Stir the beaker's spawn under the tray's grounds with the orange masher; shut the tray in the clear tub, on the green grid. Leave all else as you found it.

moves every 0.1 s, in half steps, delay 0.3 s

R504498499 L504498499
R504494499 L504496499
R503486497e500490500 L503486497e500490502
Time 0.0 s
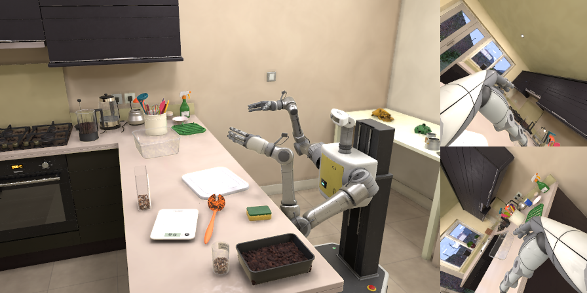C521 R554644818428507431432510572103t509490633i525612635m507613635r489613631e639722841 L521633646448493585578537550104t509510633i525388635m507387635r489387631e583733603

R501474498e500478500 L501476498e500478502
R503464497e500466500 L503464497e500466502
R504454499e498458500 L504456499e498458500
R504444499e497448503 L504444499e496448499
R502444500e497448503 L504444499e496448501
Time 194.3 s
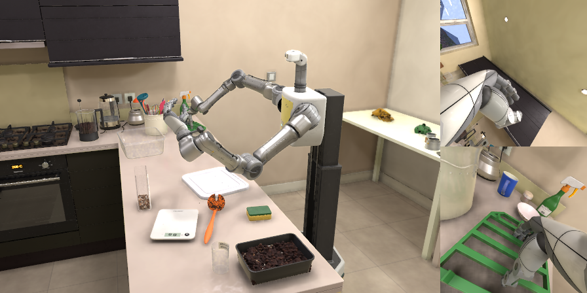C521 R434694891492600496455500589086t510498634i525600636m507601635r489602631e531603863 L452592625514456589588547509024t515470634i525430635m507430635r489429631e530668630

R527388494t499527500
R527388494t499527500r500497500
R529388493t499527501
R529388493t499527501
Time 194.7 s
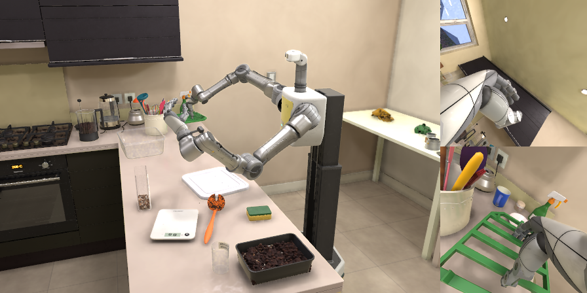C521 R436673891492600496455500589086t510498634i525600636m507601635r489602632e539594866 L452592625514456589587548509024t515470634i525430635m507430635r489429631e530668630

R529388493t499527501e527470502
R527388494t499527500r500496500
R527388494t499527500
R527392494t499527500
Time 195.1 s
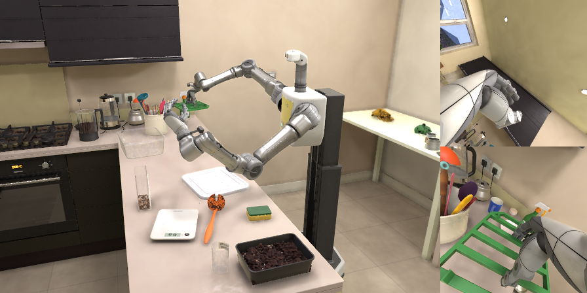C521 R441651890491600496455499589086t510498634i525600636m507601635r489602631e548587869 L452592625514456589587548509024t515470634i525430635m507430635r489429631e530668630

R527400494t499527500
R521422495t499527501
R514448497t499527501
R508474498t499527501
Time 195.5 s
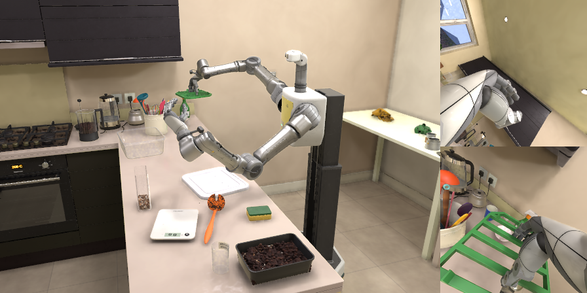C521 R447630889492600496455500589086t510498634i525600636m507601635r489601631e554582870 L452592625514456589587548509024t515470634i525430635m507430635r489429631e530668630

R503490497t499527500
Rt498527500
Rt498527500
Rt498527500
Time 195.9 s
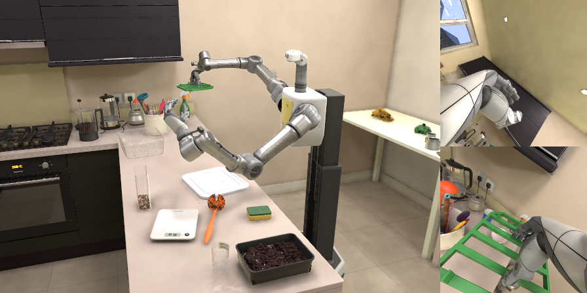C521 R450619888492600496455500589086t510498634i525600636m507601635r489601631e556581870 L452592625514456589587548509024t515470634i525430635m507430635r489429631e530668630

Rt498527500
R503496495t498527500
R503494493t498527500
Rt498527500
Rt498527500
Rt498527500
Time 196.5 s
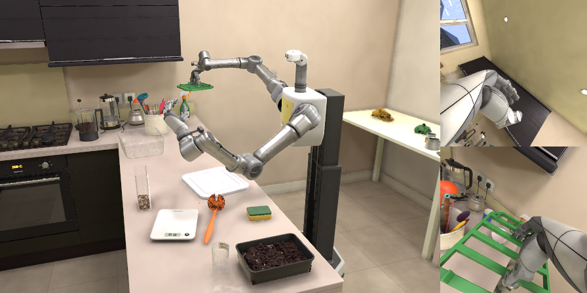C521 R449619888492600496455500589086t510498634i525600636m507601635r489601631e556581870 L452592625514456589587548509024t515470634i525430635m507430635r489429631e530668630

Rt498527500
Rt498527500 B500500502
Rt498527500 B500500511
Rt498527500 B500500527
Rt497527500 B500499543
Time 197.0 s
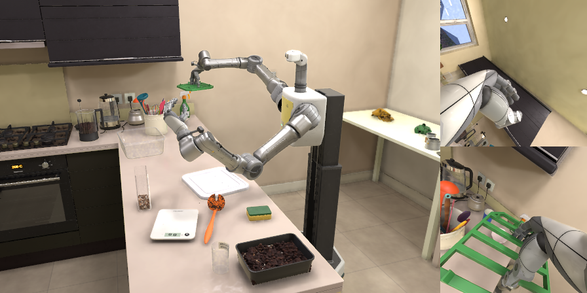C521 R449618888492600496455500589086t510498634i525600636m507601635r489601631e556581870 L452592625514456589588548509024t515470634i525430635m507430635r489429631e530668630

Rt497527500 B500499557
Rt497527500 B500499566
Rt497527500 B500500573
Rt497527500 B500500575
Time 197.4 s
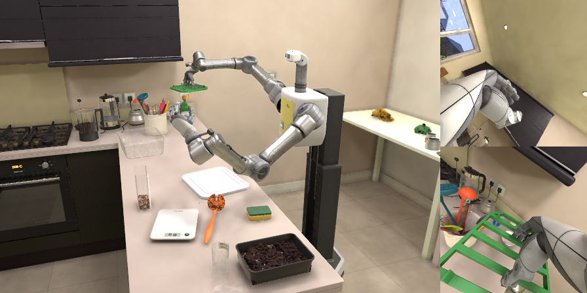C521 R437618873492600495447500585086t510498634i525600636m507601635r489601631e547581865 L462592612507456590586548517024t515470634i525430635m507430635r489429631e537668624

Rt497527500 B500500575
Rt497527500 B500499569
Rt497527500r501496501 B500499559
Rt497527500 B500500546
